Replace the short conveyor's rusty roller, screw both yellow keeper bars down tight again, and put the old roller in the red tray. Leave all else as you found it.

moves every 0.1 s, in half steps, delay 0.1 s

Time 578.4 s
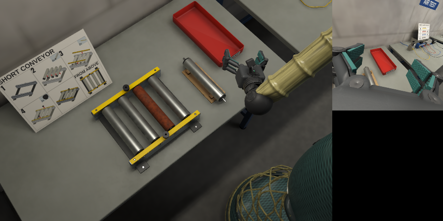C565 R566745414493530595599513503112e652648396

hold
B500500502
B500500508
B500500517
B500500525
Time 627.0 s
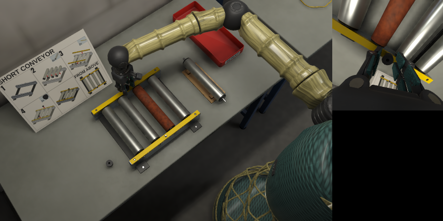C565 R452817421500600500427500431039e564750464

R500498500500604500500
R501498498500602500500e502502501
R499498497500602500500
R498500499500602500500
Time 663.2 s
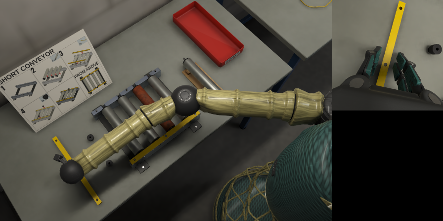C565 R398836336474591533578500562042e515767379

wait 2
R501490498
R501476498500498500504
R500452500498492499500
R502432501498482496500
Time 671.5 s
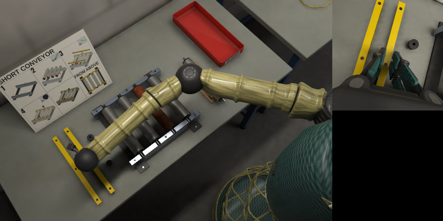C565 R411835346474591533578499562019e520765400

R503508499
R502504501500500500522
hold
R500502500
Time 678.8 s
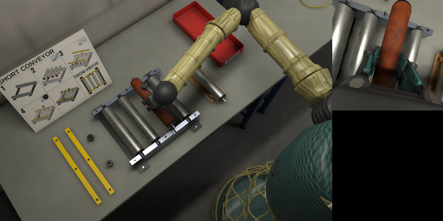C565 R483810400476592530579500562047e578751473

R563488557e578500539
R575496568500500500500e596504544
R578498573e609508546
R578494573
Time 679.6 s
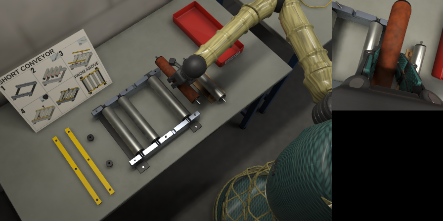C565 R514809430476592530578500562047e624751489

R580496571e624508510
R578496573
R578498573501500498500
R577494572
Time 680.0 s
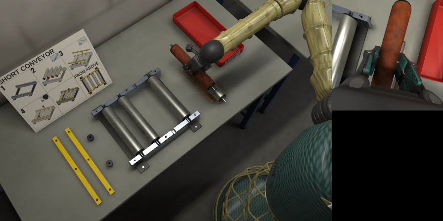C565 R531809446475592530578501563047e652752490

R578496570
R577496575502500501500
R574496580
R568496581
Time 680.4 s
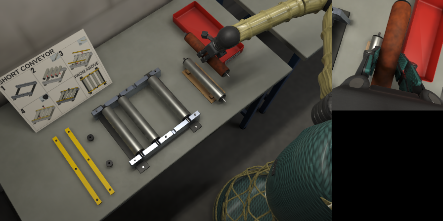C565 R548809463475592530578500563047e678753486

R561496585
R550496590
R530496598501500498500e543498483
R508496602e515496496
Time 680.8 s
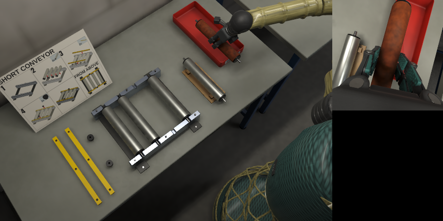C565 R560809483475592530578500563047e694754481

R483498600e485496507
R465502590
R464518570
R474536545
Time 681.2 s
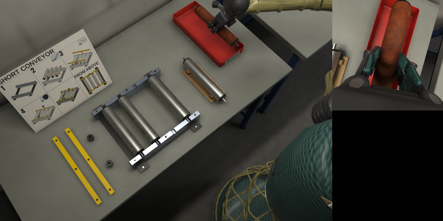C565 R555810504476592529577500563047e689754483

R486534520
R494522501
R497506491
hold
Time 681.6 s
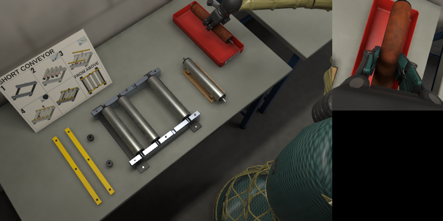C565 R553818510476592530578500563047e686754483

hold
hold
R497494493
hold
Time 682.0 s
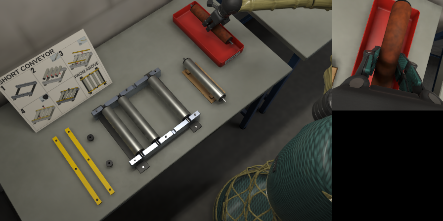C565 R553818509476592530578500563047e686754484

R499496494
hold
R499498494
R499498494
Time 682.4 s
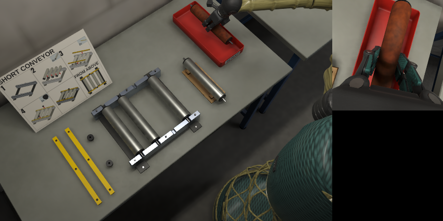C565 R553818509476592530577500563047e686754484

hold
hold
hold
R501508498
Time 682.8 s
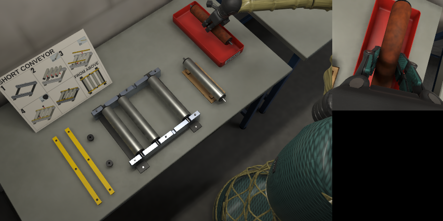C565 R552818508476592530577500563047e686754484

R499518497
R497534498
R496546495
R496552495
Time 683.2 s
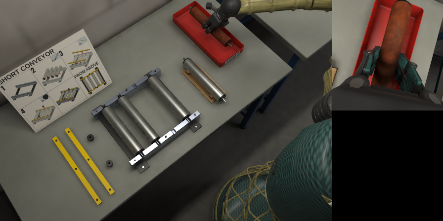C565 R552823507476592530578500563047e685754484

R496550495
R496538495
R499524497
R501514498
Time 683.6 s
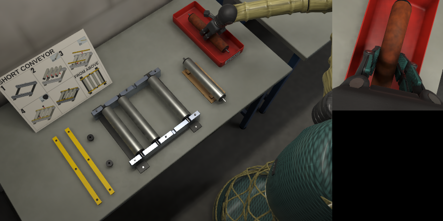C565 R551834507476592530577500563047e682755485

R501508496
R499504497
R499504497502502501514
hold
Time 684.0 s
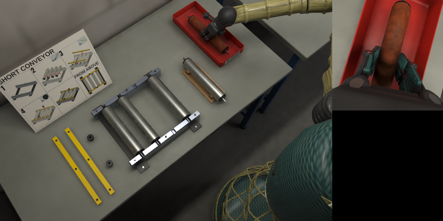C565 R551836507475592530578500563047e682755485

R501502498
hold
hold
hold
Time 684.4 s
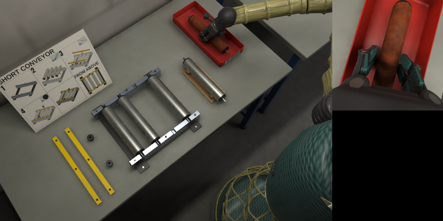C565 R551836507475592531578500563061e682755485

hold
R499496497
hold
hold
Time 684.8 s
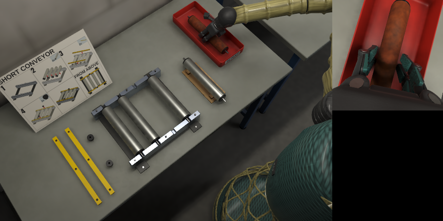C565 R551836507476592531578500563061e682755485

hold
hold
hold
hold
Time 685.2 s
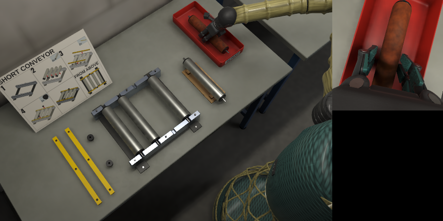C565 R551836507476592531578500563061e682755485

R500498500
hold
hold
R500498500
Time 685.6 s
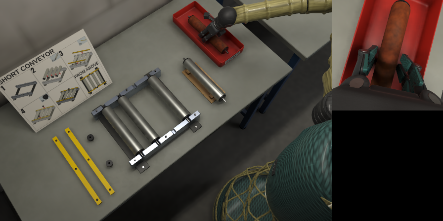C565 R551836507476592531578500563061e682755485

hold
hold
hold
R499488497
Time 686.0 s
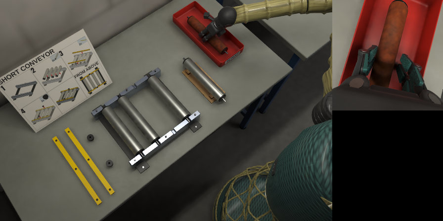C565 R551836507476592531578500563061e682755485

R499472497
R501448498
R501428498500500500503
R499408494497500501500
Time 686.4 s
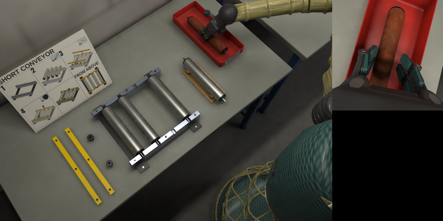C565 R551828507476592531578500562062e684755484

R497398486
R494410459498500499500
R489432427498500499500
R486460403498500499500
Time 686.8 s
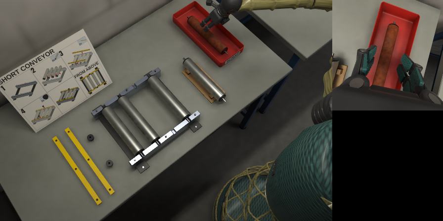C565 R550808501475592529578501562064e685754484

R484482392
R485492388498500499500
R485498388
R485502388
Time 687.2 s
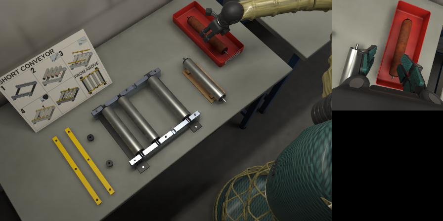C565 R548804478475592529578501562064e679753486

R483504387498500499500e444498515
R483506387e435500516
R487510392499502497500
R488518404
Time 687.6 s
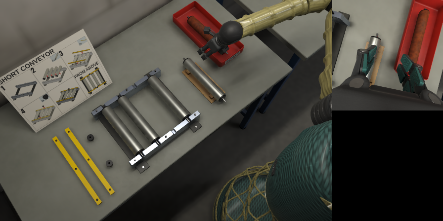C565 R545805454476593529578501562064e666752489

R488524422
R492526451e461508507
R497522479
R502514494
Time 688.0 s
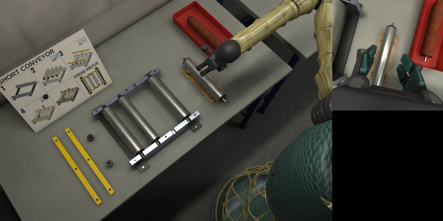C565 R543810440477593529579500561064e657753490

hold
hold
R498500499
hold
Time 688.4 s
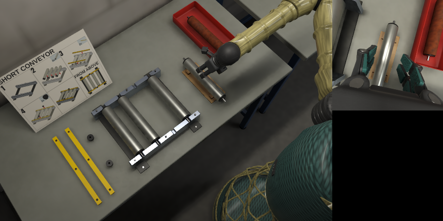C565 R543811440477593529579501562064e657753490

hold
hold
R499506497501500498497
R498516499
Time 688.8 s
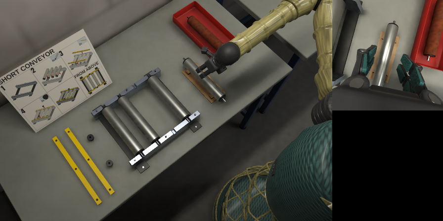C565 R543812440477593529579500562063e656753490

R497532498
R497548498
R497562498
R495568497
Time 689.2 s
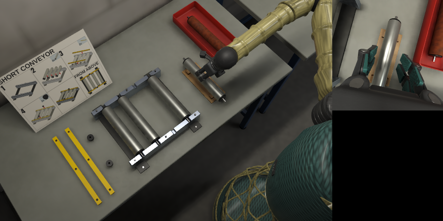C565 R542822440478593529579500562061e654755490

R495562497
R498548499500498500500
R498532499
R501520498
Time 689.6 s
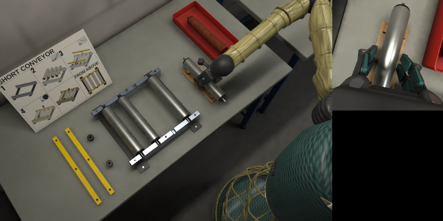C565 R542833440477593529578499562061e652757490

R499510497
hold
hold
R500498500502500501460
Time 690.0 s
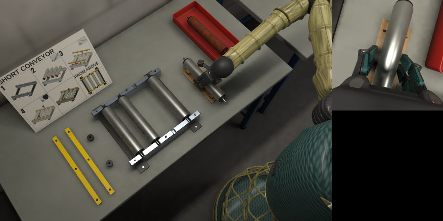C565 R542834439477593529578500562061e652757490

R500498500502500501460
R501500498500500500460
R501500498500500500460
R497498498499500502490
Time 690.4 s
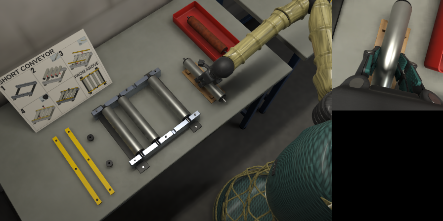C565 R542834440477593530578499562047e652757490

R497490498497500501490
R498478496500500500490
R499464497e507500500
R499454497500500500500
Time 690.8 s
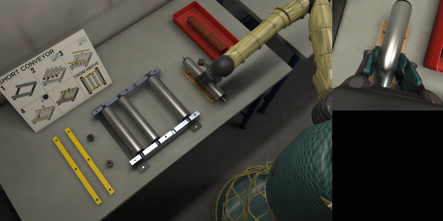C565 R542830439477593529578500562047e653757490

R501458498
R500468500
R501484498
R501492498
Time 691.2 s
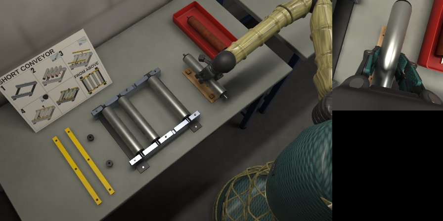C565 R542824440477593529578500562047e654756490

hold
hold
R499486497
R499470497
R499448497
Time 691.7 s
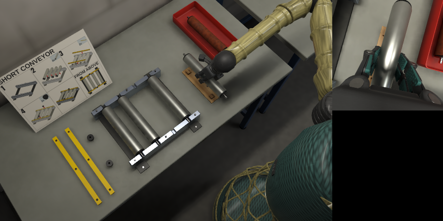C565 R542822440477593529578500562047e654755490

R493432493
R465436473
R435454453
R414476441
